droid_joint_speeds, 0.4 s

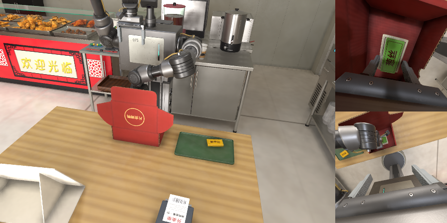R joints 157 6 -101 108 -57 62 -155, 318 -12 488, 0 0 -100, 0 -100 0, 110. L joints 96 7 -112 111 -68 -2 106, 426 61 73, 0 0 -100, -100 -5 0, 60. Torso joints 733. Base. Camera 1421 447 836, -82 -19 -54, -25 97 4

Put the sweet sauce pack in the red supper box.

[0.00, -0.01, -0.01, -0.02, 0.00, 0.00, -0.01, 0.00, 0.24, 0.54, -0.03, 0.44, -0.01, 0.08, -0.13, 0.46, -0.001, 0.000, 0.000, 0.000]
